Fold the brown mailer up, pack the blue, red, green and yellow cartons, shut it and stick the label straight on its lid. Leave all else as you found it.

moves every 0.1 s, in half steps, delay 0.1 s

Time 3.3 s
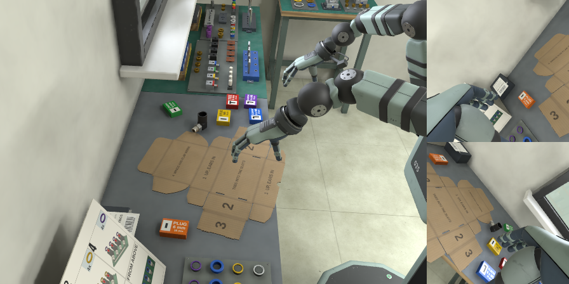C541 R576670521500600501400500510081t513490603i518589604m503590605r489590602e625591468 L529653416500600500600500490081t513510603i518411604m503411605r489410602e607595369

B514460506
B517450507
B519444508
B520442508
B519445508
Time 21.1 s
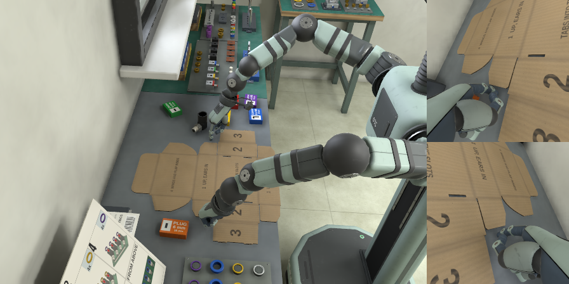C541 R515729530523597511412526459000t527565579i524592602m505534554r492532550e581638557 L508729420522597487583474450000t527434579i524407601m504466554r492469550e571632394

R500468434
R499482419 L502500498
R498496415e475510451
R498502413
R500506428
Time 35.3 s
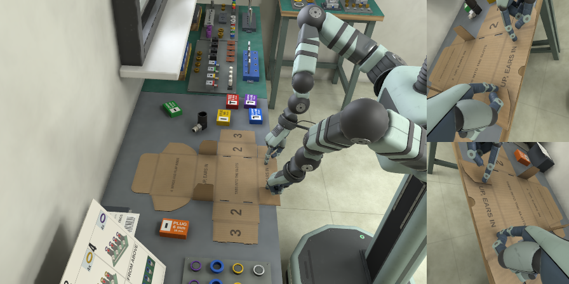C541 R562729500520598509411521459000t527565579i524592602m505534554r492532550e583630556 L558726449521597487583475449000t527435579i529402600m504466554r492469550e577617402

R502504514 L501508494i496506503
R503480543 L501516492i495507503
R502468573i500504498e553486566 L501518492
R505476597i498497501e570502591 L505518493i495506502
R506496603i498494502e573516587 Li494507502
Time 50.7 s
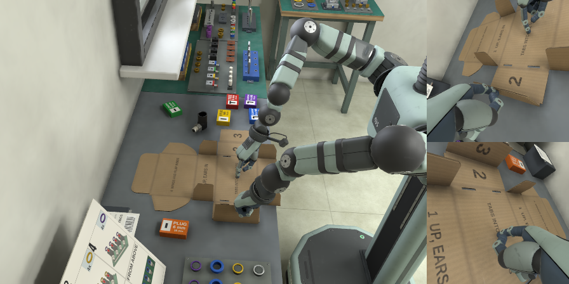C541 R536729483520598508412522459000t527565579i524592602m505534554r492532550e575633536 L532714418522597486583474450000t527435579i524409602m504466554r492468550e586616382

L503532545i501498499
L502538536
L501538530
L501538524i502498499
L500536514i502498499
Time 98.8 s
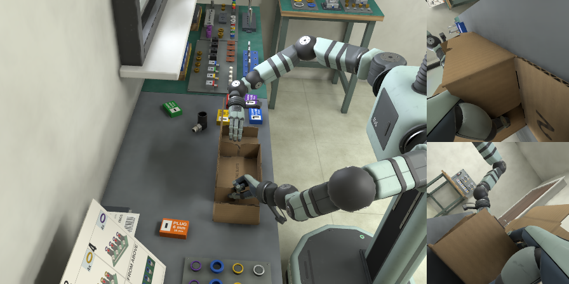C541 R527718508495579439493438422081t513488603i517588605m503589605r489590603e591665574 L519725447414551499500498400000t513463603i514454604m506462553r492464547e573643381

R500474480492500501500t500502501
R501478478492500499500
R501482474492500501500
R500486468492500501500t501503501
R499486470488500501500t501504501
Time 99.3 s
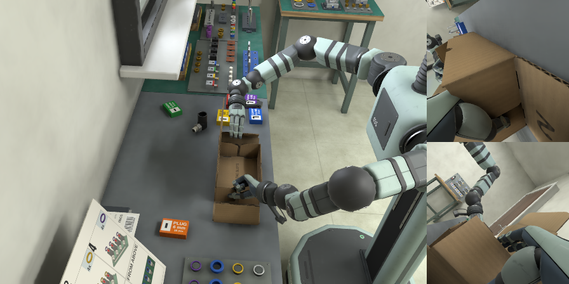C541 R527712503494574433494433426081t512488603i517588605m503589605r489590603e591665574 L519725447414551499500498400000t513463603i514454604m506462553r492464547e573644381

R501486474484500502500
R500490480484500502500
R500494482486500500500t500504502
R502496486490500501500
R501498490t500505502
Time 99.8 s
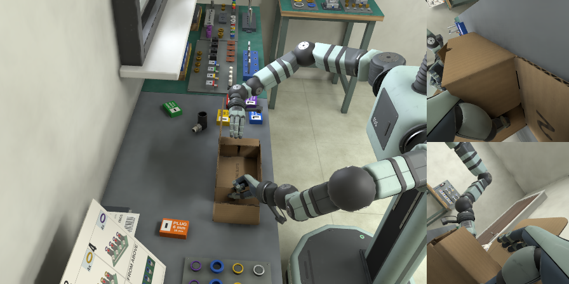C541 R527709497494565424494424435081t513488603i517588605m503589605r489590603e590670572 L519725447414551499499498400000t513463603i514454604m506462553r492464547e573644381

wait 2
Rt501504501
hold
R500500496t501502501i500498501m500498500r500498500
R501502494502500500500t500501500i500495501m500495500r500495500
R501504492504498500500t500500501i500491500m500491500r500491500
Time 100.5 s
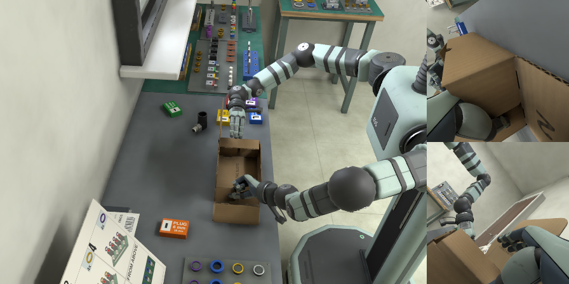C541 R527709497493564424494424436081t513490603i517587605m503589605r489590603e590671572 L519725447414551499499498400000t513463603i514454604m506462553r492464547e573644381

R501506494504498498500i500490500m500489500r500490500
R500508496504500498500i500490499m500489500r500489500
R500508498506500499500t500502501i500496500m500490500r500489500e500502500
R502508498510500499500i500495500m500495500r500496500
R502508500512500499500t500504502i500499500m501500500r500496500
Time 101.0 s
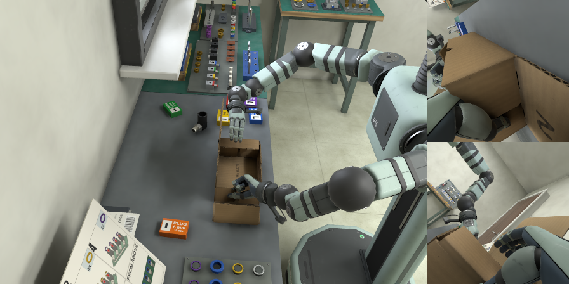C541 R527711496494568427494426433073t513488602i517574605m503575605r489575603e589670571 L519725447414551499500498400000t513463603i514454604m506462553r492464547e573644381

R500506500512500501500t500510503i500495500m500501500r500496500
R500506500510500499500
R500506498510500499500t500509502m500499500
R501506494514500500500t500508502i500497500m500497500r500497500
R501506494518500498500t500507501i500497500
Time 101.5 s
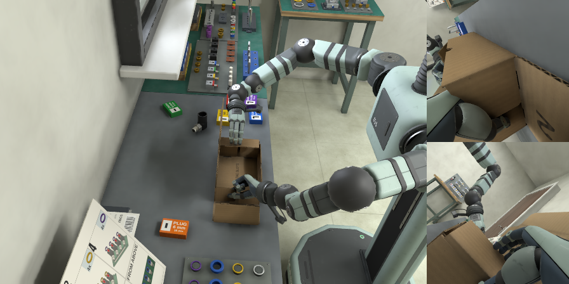C541 R527713497495575434494434425064t513495605i517569605m503573605r489569603e589666571 L519725447414551499500498400000t513463603i514454604m506462553r492464547e573644381

R503506494518500498500r500497500
R501508494520500498500t500506501m500498500
R501508490527498497500i500497500m500498500r500498500
R501508488532498498500t500505500r500498500
R501508488536500498500
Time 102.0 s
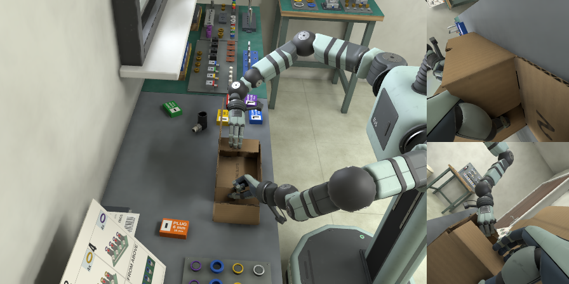C541 R527716497496586449493449414056t513499606i517567605m503570605r489566603e586658569 L519725447414551499500498400000t513463603i514454604m506462553r492464547e573644381

R501510488539500496500t500505500m500499500r500498499
R499510490539500496500t500505500i500498500m500498500r500498499
R501512490538500498500m500497500r500498500
R501514490538500498500t500504500i500498500r500498500
R501514490537500496500t500504500i500498500m500498500r500498500
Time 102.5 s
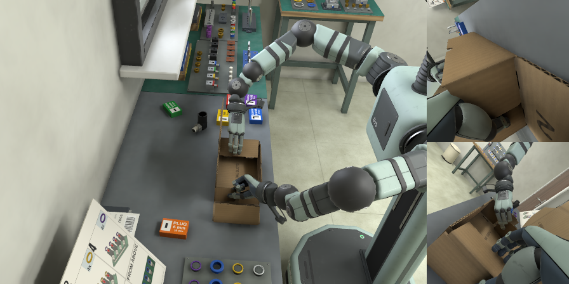C541 R527719495499598481492481402050t513503605i517564605m503568605r489563602e581644560 L519725447414551499500498400000t513463603i514454604m506462553r492464547e573644381

R501508494522500499500t501505500i500497500m500498500r500498500
R500504496508500499500t501507500i500497500m500497500r500498500
Rt501509500i500496499m500497499r500498500
Rt501511500i500495499m500496499r500497500
Rt500512499i500493498m500496499r500497500
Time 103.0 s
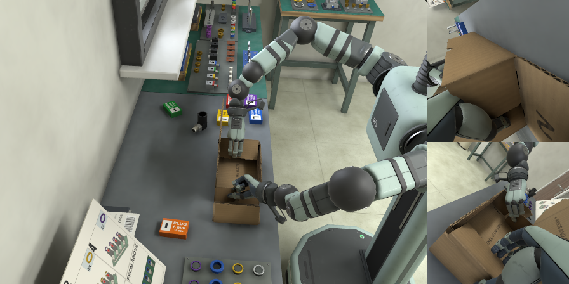C541 R527720495500600498492498400045t513505605i517561605m503564605r489560602e579639553 L519725447414551499500498400000t513463603i514454604m506462553r492464547e573644381

Rt500513499i500493499
R502504498502500502500t500514499i500493499
R502506500506500505500r500498499
R502510502507500507500t500512500i500495499
R502512504507500505500t500505500i500497500m500499500r500499500
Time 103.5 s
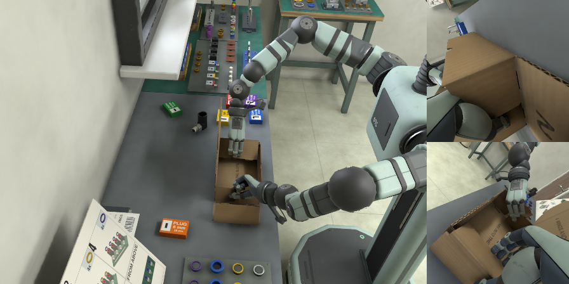C541 R527720495498600500492500400043t513506605i517560605m503562605r489558602e579638553 L519725447414551499500498400000t513463603i514454604m506462553r492464547e573644381

R503516506509502505500
R503518506509502505500i500497500
R503522510509502505500m500499500
R503526512509500507500
R502530514509502507500
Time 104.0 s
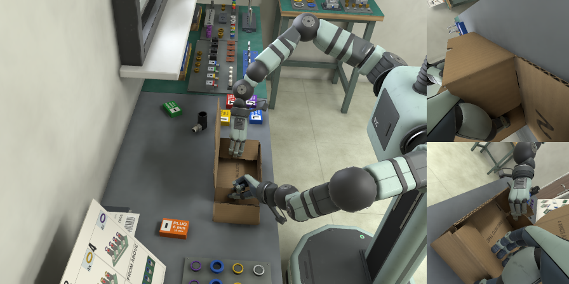C541 R527720496492600503492503400044t513506605i518562605m503563605r489557602e579636553 L519725447414551499500498400000t513463603i514454604m506462553r492464547e573644381

R504534517507502507500e499514508
R504536519505502507500e500518514 Le501518494
R504540521505502509500
R503542523503502508500r500499500
R503544525503502506500
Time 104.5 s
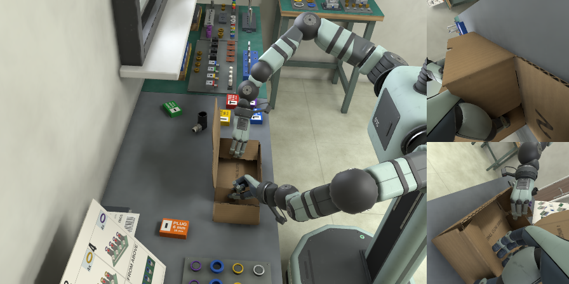C541 R527721496481598502493501400044t513507605i517565605m504564604r489557602e581637557 L519725447414551499500498400000t513463603i514454604m506462553r492464547e573644381

R503546527504502504500
R503548527506502503500
R503550527506504503500
R503552527508504501500
R501552526508504499500
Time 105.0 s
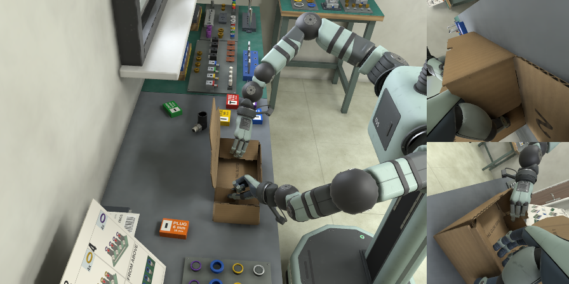C541 R527722496473596497494495400044t513509605i517568605m503565604r489558602e583639561 L519725447414551499500498400000t513463603i514454604m506462553r492464547e573644381

R501550526
Rr501500500
hold
Rt500501500m500496501
R501544522511504491500t500496501i500497501m500502502r500506502
R502542520511504489500t500486500i501511501m500514502r500515502
R500538516509504489500t500481498i501520499m501518501r500527501
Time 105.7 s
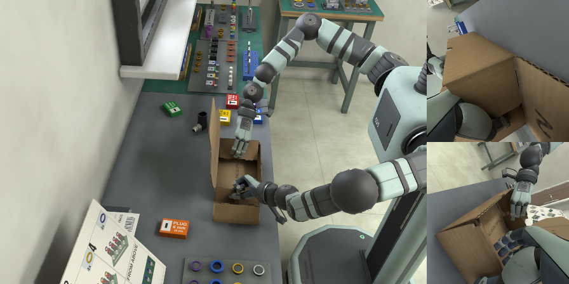C541 R527722497472596496494494400049t513508605i517570605m503569604r490562603e584640562 L519725447414551499500498400000t513463603i514454604m506462553r492464547e573644381

R501532510507504491500t500484498i501517498m501519500r500525499
R502516500i501511497m501514499r501517497
R501498494502500496500m500507500r501509497
R501490490500500496500i500502500m500501500r500503499
R501490492498500496500i500499501r500499501
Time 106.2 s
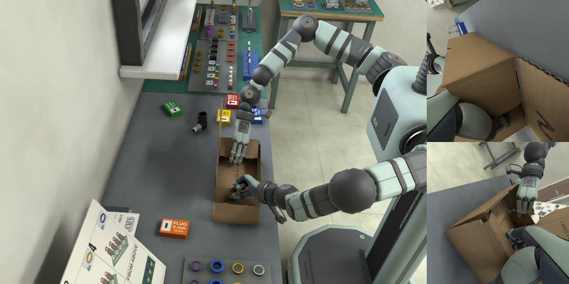C541 R527726498477597499492497400081t513489603i518592603m504592605r490593601e582641560 L519725447414551499500498400000t513463603i514454604m506462553r492464547e573644381

R501492492i500497501m500498500r500497501
R499492492498500498500
R499492490i500497501
R501492490498500498500
R501492490498500498500
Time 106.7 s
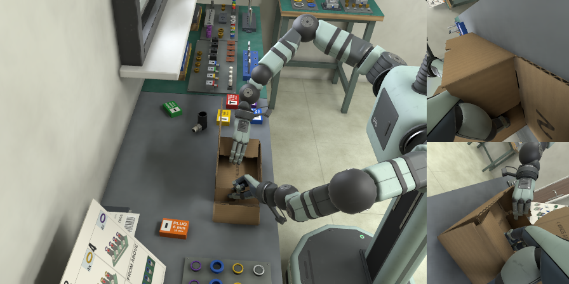C541 R527724496479598498492496400081t513488603i518589604m504590605r490591602e582640559 L519725447414551499500498400000t513463603i514454604m506462553r492464547e574644381

R499492490498500496500i500501500
R499492488t500502501i500501500
R499492488496500498500
R499492492489498495500t499503501
R500494496481498490500t499505501
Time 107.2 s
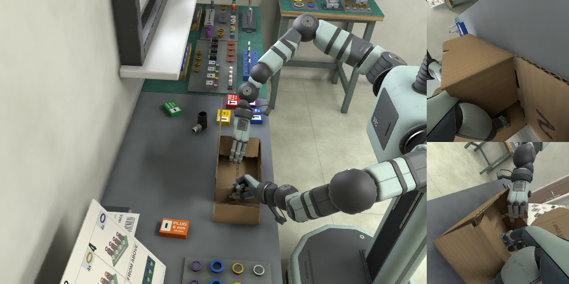C541 R527722494482598495492494401081t513487602i518589604m504590605r490591602e582639559 L519725447414550499499498400000t514463603i514454604m506462553r492464547e574644380

R498494500475498487500
R498492502475498487500t499504501
R497492506475498489500
R499492506473500489500t500498500 Lt506471482i509533474
R499490508471500493500
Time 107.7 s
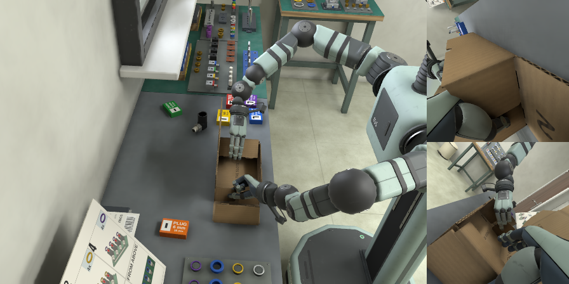C541 R527720494493596472492472404081t512492604i518589604m504590605r490591602e583647563 L519725447414551499500498400000t513463603i514454604m506462553r492464547e574644381

R499486508468500496500
R501484508468500500500
R501484508468500500500
R501484510466500500500
R501486510466502500500
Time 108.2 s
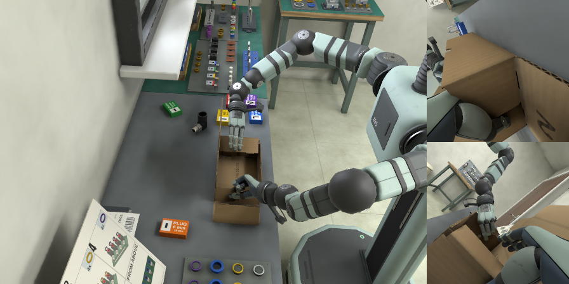C541 R526715496495584445491445417081t512489603i518589604m504590605r490591602e586657569 L519725447414551499500498400000t514464603i514455604m506462553r492464547e573644381

R501488510468502500500
R501488510470500501500t501500500
R499492506480500500500
hold
hold
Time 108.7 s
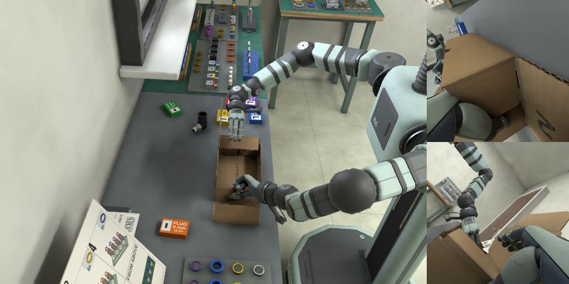C541 R526712498495568427491427432081t513488603i518589604m504590605r490591602e589670572 L519725447414551499499498400000t514464603i514455604m506462553r492464547e573644381

Rt500502500
R502498496t500506502i500498501m500497501r500497500
R505490491498500504500i500495501m500494500r500494500
R506484485495498507500i500492501m500491500r500491500
R506490485i500490501m500489500r500490500
R503500490502500502500t501500500i500490500m500489500r500489500
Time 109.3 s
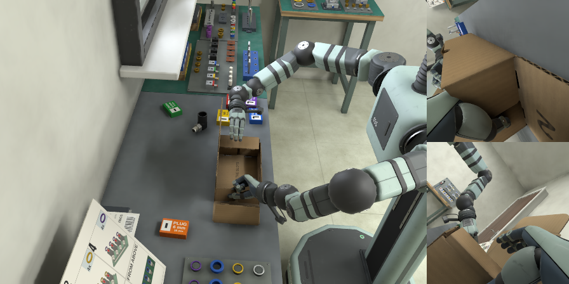C541 R527711496493567426493426433081t512489603i518584605m504585605r490585602e590670572 L519725447414551499499498400000t514464603i514455604m506462553r492464547e574644381

R502506496506500501500i500490500m500489500r500494500
R502506498508500499500t501509502i500499500m500501500
R502506498510500499500t501510503
R502506498512500499500t501515503i500498500m500499500r500498500
R502506498512500499500m500496500r500494500
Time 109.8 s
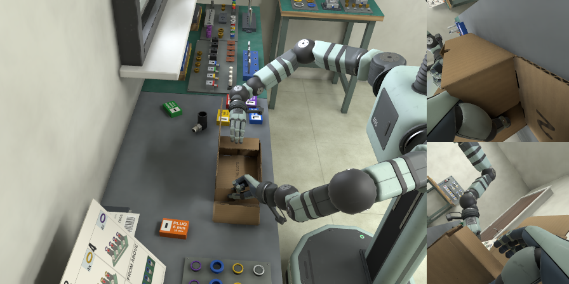C541 R527712496493571430493429430072t512491604i518575606m504576605r490576602e589667572 L519725447414551499499498400000t514464603i514455604m506462553r492464547e574644380

R500506496512500499500
R501508494514500498500
R501508492516500498500
R501506492516498498500t501507501i500498500m500499500r500499500e491482493
R501506494520498498500t501506500r500499500e493482491
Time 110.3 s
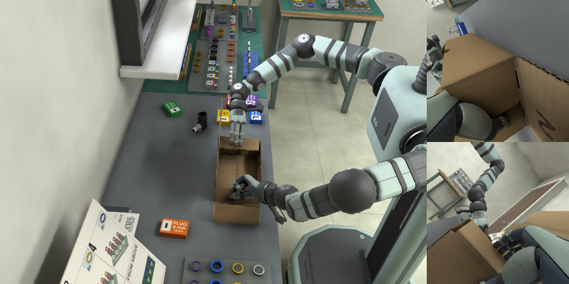C541 R527714496494578438492438422061t512499605i518571606m504573605r490570602e588661571 L519725447414550499499498400000t514464603i514455604m506462553r492464547e574644381

R501506492527500497500
R501506488534500498500t500505500m500498500r500498500
R501508488539500496500t500505500i500498500r500498500
R501510488539500496500t501505500i500497500m500497500r500497500
R501510490539500496500t501505500
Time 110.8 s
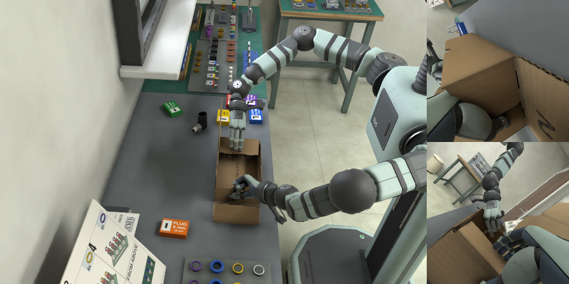C541 R527716495496592462491462408056t512502605i518570606m504571605r490568602e585651567 L519725447414550499499498400000t514464603i514455604m506462553r492464547e574644380

R501512490539500496500t501506500i500497500m500497500r500497500
R501514490539500496500t501507500r500497500
R501514490535500496500t501507500i500497500m500497500r500497500
R501508492522500499500t501508500i500496500m500497500r500497500
Rt501510499i500496499m500496499r500497500
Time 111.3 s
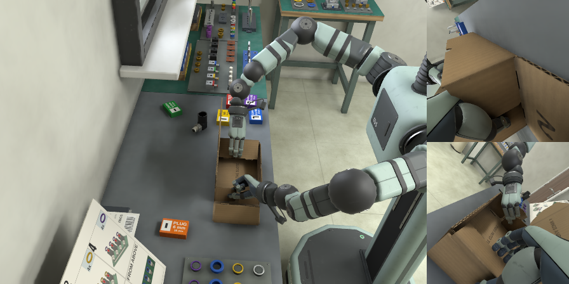C541 R527720495500600495491495401049t512505605i518566606m504568605r490564602e579640555 L519725447414551499500498400000t514464603i514455604m506462553r492464547e574644381

Rt501512499i500495499m500496499
Rt501514499i500495499m500495499r500497500
Rt501510500r500496500
R500500496500500500500i500497500
R502502496502500502500t502515498i500495499m500497499
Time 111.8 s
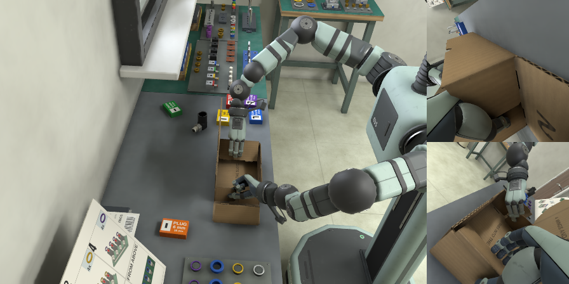C541 R527720495500600499491499400039t512509604i518560605m504562605r490560602e579639554 L519725447414550499500498400000t514464603i514455604m506462553r492464547e574644381

R502504498506500505500t502519497i500493499m500494499
R502506500506500505500t502520497i500492499r500497500
R502506498506500505500t502520497i500492499m500494500r500496500
R502506496505500507500t502521496i499492499m500495500r500495500
R502508496505498507500t502522495i499492498m500495500r500496500
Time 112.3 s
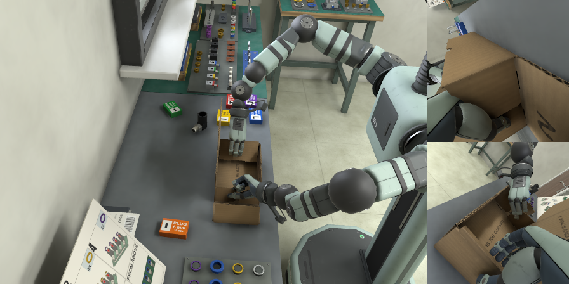C541 R527721496496600503490503401027t512515604i518554604m504556604r490556602e579637553 L519725447414550499500498400000t514464603i514455604m506462553r492464547e574644381

R504510496505498507500t502523494i499491498m500495499r500496500
R504512496503500508500t502523494i500492498m500495499r500496500
R504514498501500508500t502523493i500491497m500495499
R502516498501500508500t503523493
R504518500499500508500t503523493i500491497
